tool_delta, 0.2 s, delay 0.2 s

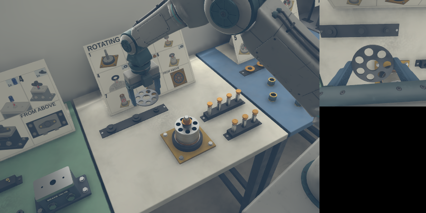R -106 590 669, 1 100 1, 86 -1 51, 87. Camera 746, -7 69 72, 100 10 0

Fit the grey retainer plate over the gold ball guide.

R411546499500499517486
